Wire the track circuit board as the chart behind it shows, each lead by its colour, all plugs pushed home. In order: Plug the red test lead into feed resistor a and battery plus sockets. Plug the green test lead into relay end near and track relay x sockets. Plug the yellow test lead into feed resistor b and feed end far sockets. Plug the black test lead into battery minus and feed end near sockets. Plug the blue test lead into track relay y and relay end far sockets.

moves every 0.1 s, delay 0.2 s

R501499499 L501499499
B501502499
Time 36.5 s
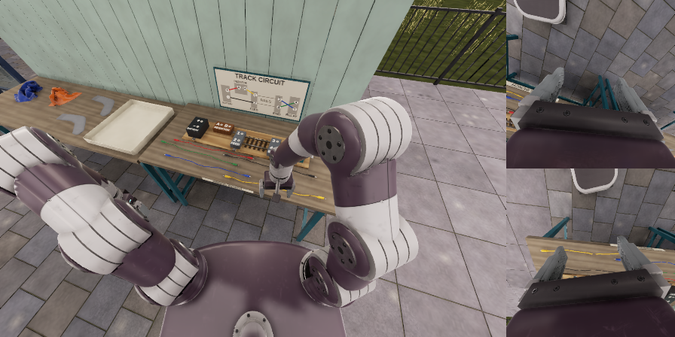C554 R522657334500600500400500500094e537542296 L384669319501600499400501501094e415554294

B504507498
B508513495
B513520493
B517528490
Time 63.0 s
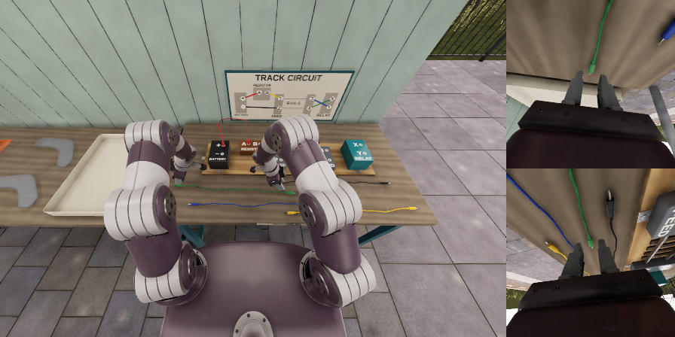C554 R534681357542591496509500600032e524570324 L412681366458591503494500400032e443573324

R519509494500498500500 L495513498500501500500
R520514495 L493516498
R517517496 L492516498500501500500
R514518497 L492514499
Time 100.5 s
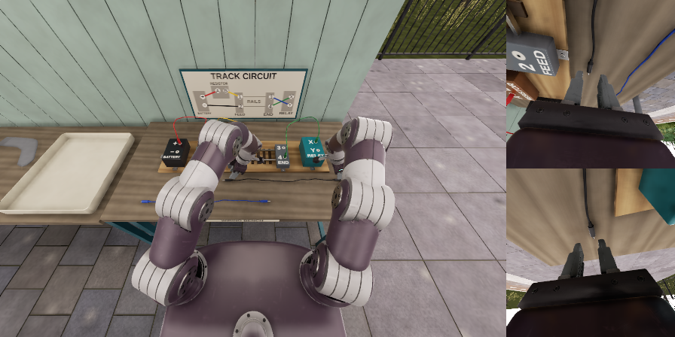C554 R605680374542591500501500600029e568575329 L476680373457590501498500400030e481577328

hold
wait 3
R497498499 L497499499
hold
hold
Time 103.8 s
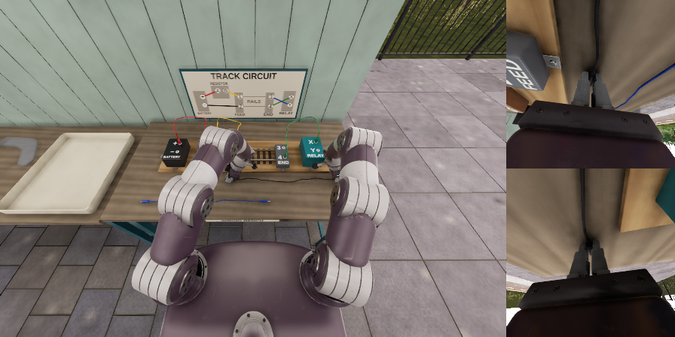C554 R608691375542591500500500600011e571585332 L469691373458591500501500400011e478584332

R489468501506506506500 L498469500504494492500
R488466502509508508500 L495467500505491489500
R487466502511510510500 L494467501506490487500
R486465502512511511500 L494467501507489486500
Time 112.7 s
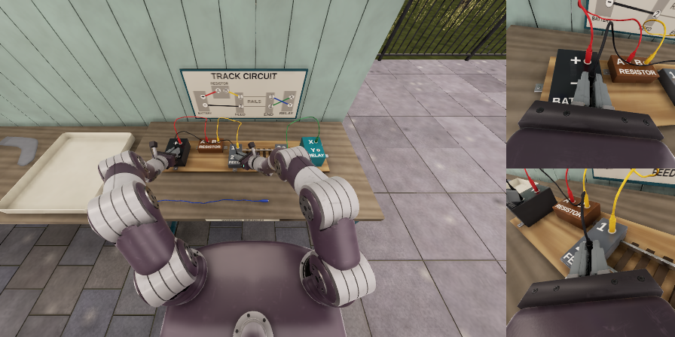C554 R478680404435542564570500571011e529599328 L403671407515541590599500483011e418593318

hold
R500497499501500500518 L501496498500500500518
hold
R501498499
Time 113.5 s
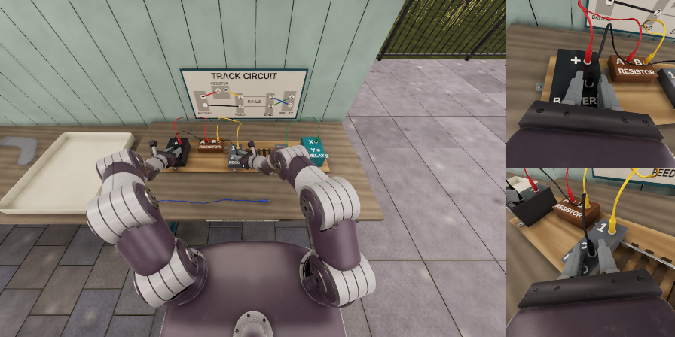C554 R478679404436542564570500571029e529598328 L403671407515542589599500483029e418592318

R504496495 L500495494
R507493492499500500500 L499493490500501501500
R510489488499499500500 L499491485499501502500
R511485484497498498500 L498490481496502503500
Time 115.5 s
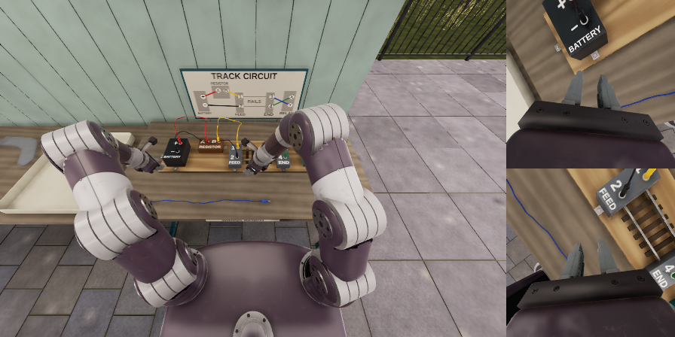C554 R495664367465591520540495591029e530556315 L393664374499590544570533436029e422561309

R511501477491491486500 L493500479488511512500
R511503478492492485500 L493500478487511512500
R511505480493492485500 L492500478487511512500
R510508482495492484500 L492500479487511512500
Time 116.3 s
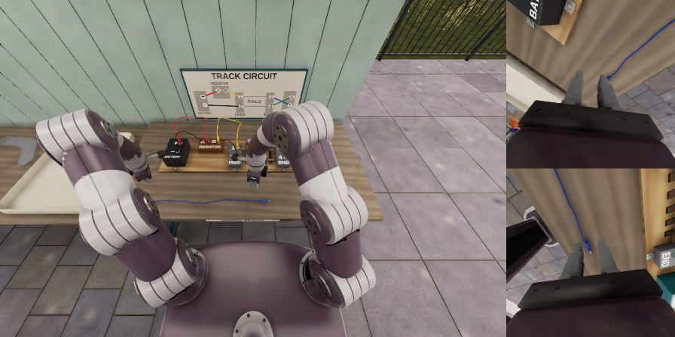C554 R503669351504600498517501598029e521557314 L386665357475596516533524409029e425557310

R508515489499492484500 L493521479488513509500
R508514489500493485500 L493523480488513508500
R507513490500494486500 L494522482490512507500
R505509493500495489500 L496518486492509506500
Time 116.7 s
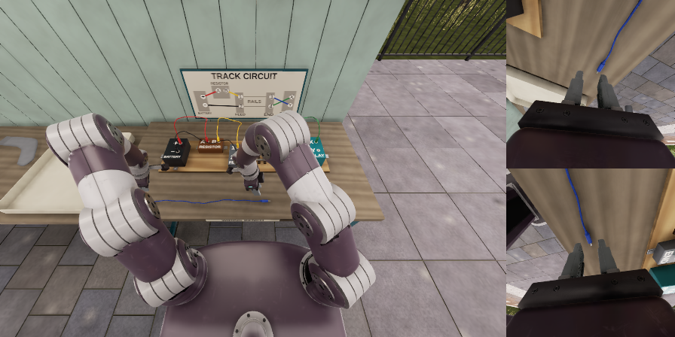C554 R506675347525597498508500600029e514562315 L383671350466594506516512402029e424561311

R504506495500497493500 L498512490495506504500
R503503496500498496500 L499506494497504503500
R502501498
L501499499
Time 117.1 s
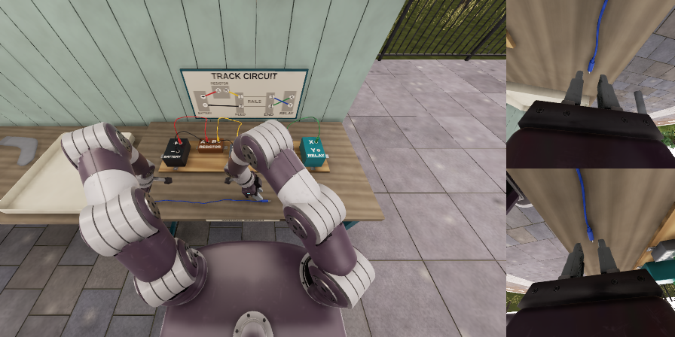C554 R508680344541591500501500600029e508568315 L380680344458591500501501400029e424568313

hold
hold
R502504499500500500503 L499503499500500500503
R505509499 L497508500
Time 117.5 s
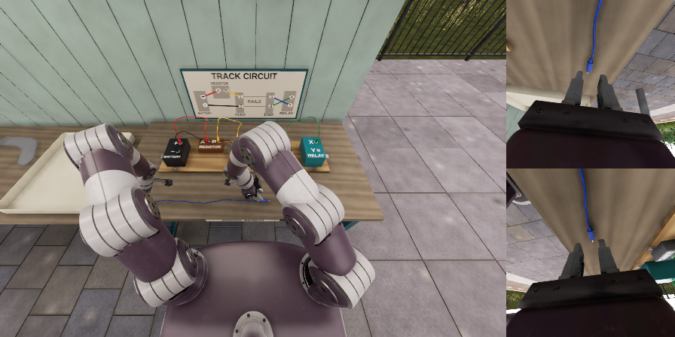C554 R508680343542591500500500600029e507568315 L380680344458591500500500400029e424568313

R508516499500499500500 L494515500
R509520500 L492519501
R510521500 L490520500
R511519499 L491518500500501500500
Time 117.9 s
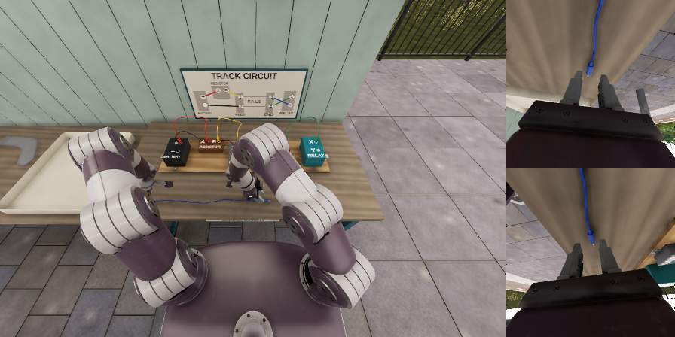C554 R511686344542591501499500600032e507573318 L377686344458591500500500400032e421573315

R509515499 L493514499
R506511499 L496510499
R503507499 L499506499
R502504499 L500503499
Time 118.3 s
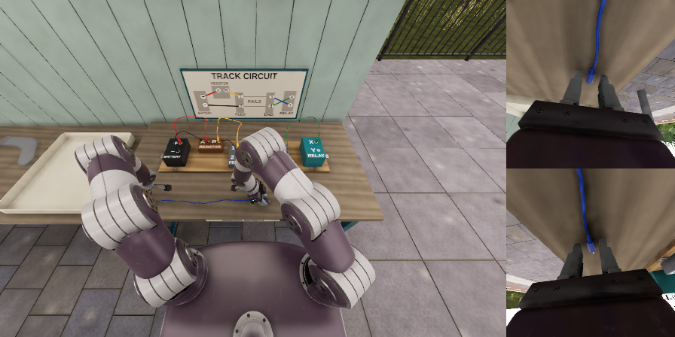C554 R514693344542591501499500600032e507577320 L374693344458591500499500400032e418580316

hold
hold
hold
hold
R501501500500500500468 L501499500500500500468
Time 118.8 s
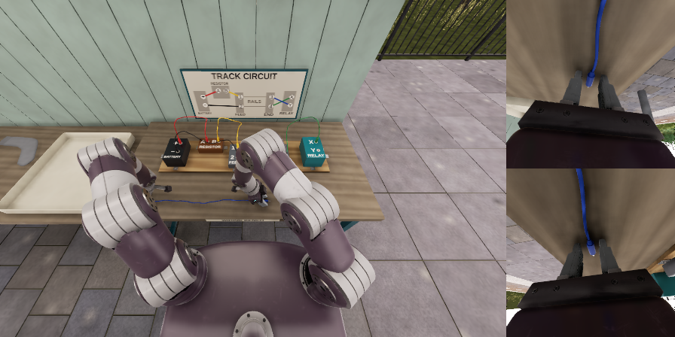C554 R514694344542591501499500600032e507578321 L374694344458591500499500400032e417581316

R501500500
R501499501
hold
hold
hold
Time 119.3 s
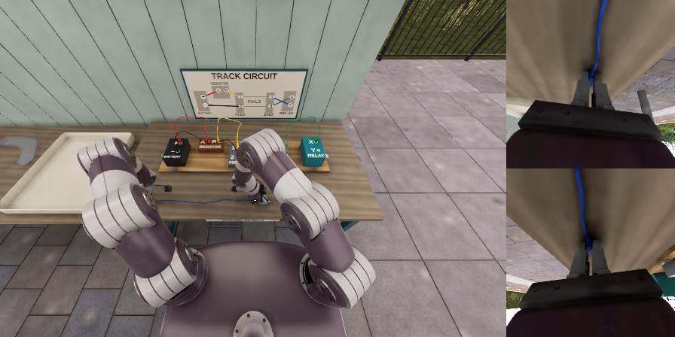C554 R514694344542591500499500600011e507578321 L374694344458591500499500400012e418580316

R500496499 L501496499
R499492499 L502491499
R498486499 L505484499501499500500
R498482499500501502500 L507478499502498500500
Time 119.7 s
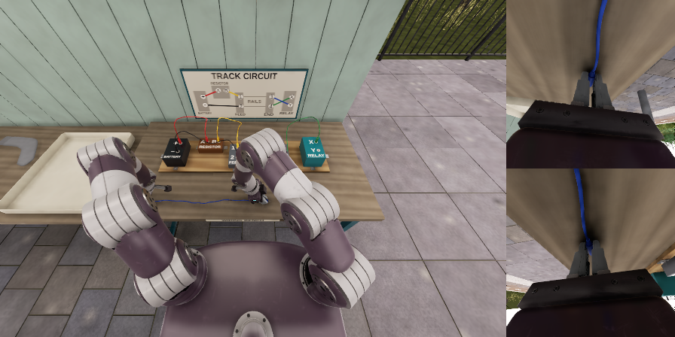C554 R514693344542591501499500600011e507577320 L374692344458591500499500400012e418579316

R499477499501503504500 L510472501504496498500
R501474500502506506500 L513468503506493497500
R503472501503508509500 L515466506508490496500
R504473501503510511500 L516466507510488495500
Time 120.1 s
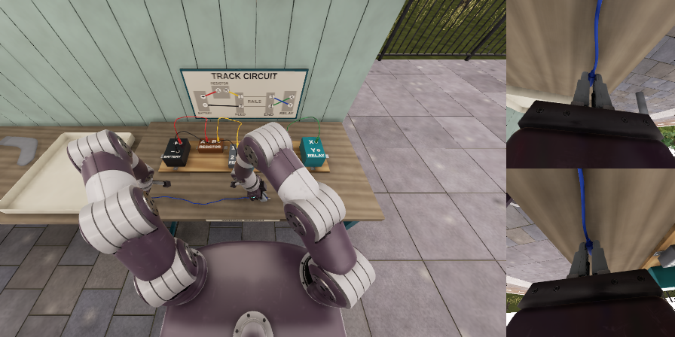C554 R513684344537593500503498600011e511569317 L378682345460591503505505400012e422570313

R506473502504511512500 L516465508512487494500
R506473503504511512500 L516465508512486494500
R506472503504511512500 L516464508512486494500
R506472502504511512500 L517465509512486494500
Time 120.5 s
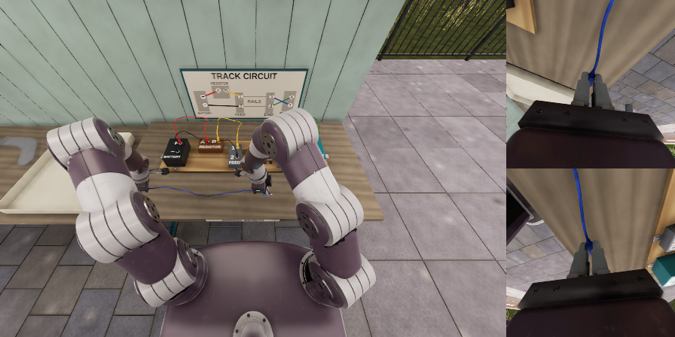C554 R515673346521598501519495598011e521557313 L384668348465593510524520405012e426558307

R506473502504511513500 L519467510512486493500
R505473503504511513500 L522470511512487492500
R506473504503511512500 L528476514511489491500
R507474504504511512500 L533484517510490489500
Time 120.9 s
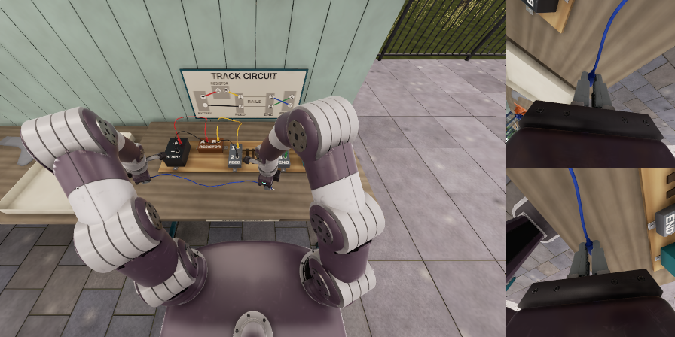C554 R516661347503600505535494593011e531547306 L391654353471594520545532416012e432549301

R510479505504512511500 L540491520510491487500
R513484506505513510500 L545496522510492485500
R517490508505513509500 L547498524510493484500
R520495509505514509500 L548499524509494484500
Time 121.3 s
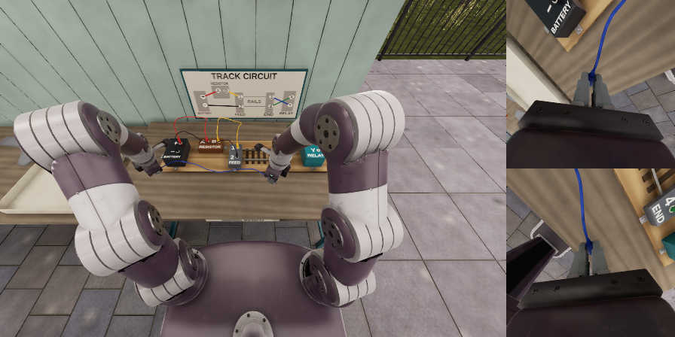C554 R520652350489599512552495585011e539542300 L407650361484594530561533428012e437546300

R522497511506514508500 L549499524509495484500
R523498511506514507500 L550498525508497484500
R524499510506514507500 L552497526507500485500
R525498511506515507500 L553497526506502485500
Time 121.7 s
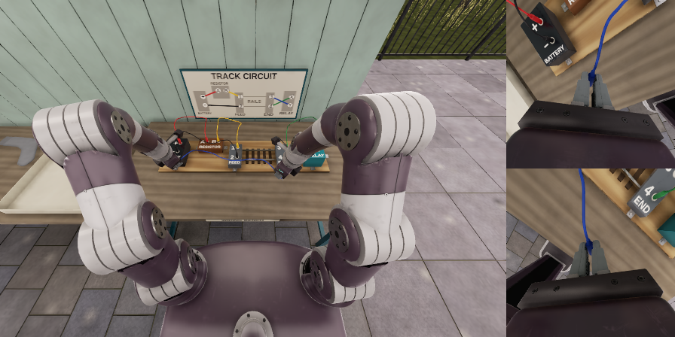C554 R529651355480595523569497573011e545541298 L426650371502592540573526437012e441547302

R527498513507514508500e515502501 L554497526506503486500
R529498514508513509500 L554497527506504486500
R533498515508512509500 L555497527506504486500
R535497517508511510500 L554497526506504485500
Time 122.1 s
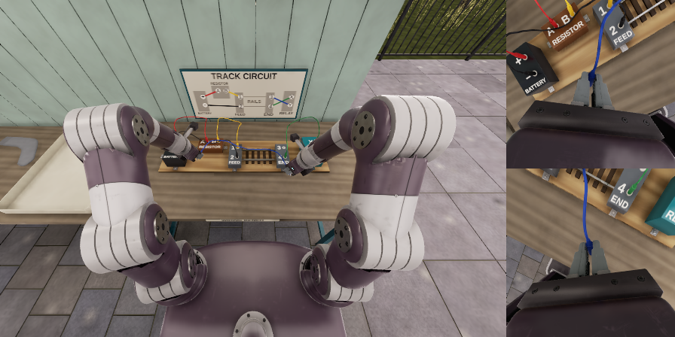C554 R540650360475590536582500557011e552542298 L448650382521586546575516436012e446551306

R536497517509510511500 L553497525506504485500
R538497518509510511500 L553499525506504486500
R538497518509510511500 L552503525507504487500
R538498518509510511500 L551508525507504488500
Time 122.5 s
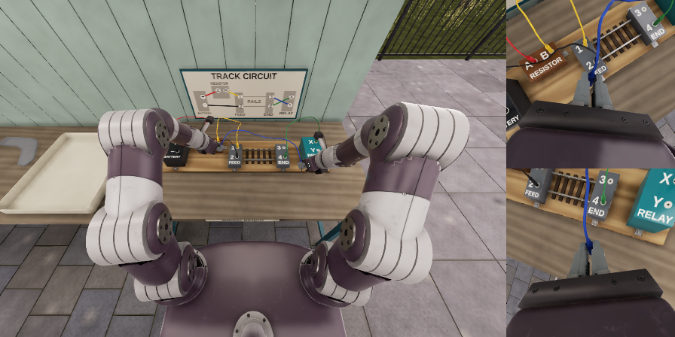C554 R555650368468580550589508544011e561547299 L470649392539577550574506433012e450558312

R539500518510509509500 L549513524508503489500
R540502518511509506500 L547518523508503490500
R541506518513509503500e513512505 L546521522508504490500e516537522
R542510519514509500500 L545522522508504491500
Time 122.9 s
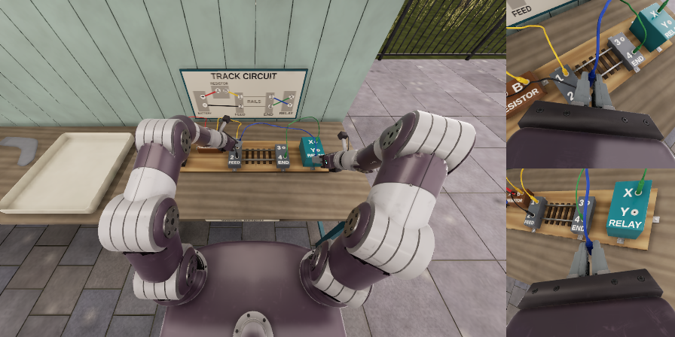C554 R572650376466568565593515534011e572554303 L491655402553565555571502429012e456570320

R543514520515508498500 L545522523508503491500
R543514519515508496500 L545521522508503491500
R539513516513507496500 L541520519508503492500
R533511514511506496500 L534516516507503493500
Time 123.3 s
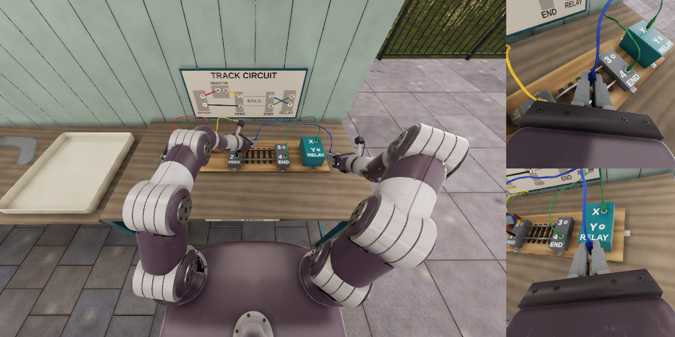C554 R590655385475553581597507525011e582565306 L510663412563552557567500426012e464586328

R523508510509505497500 L524511511505502494500
R513504506506503498500 L515508506503501496500
R505501502503502499500 L507503503
hold
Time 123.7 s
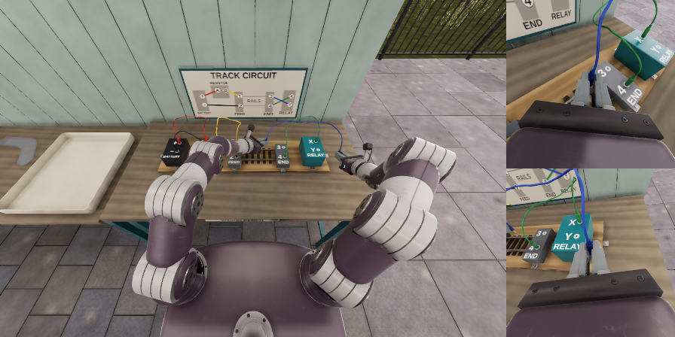C554 R601658389483543589598501519011e587575308 L521669417569543559565500424012e468599332

hold
hold
hold
hold
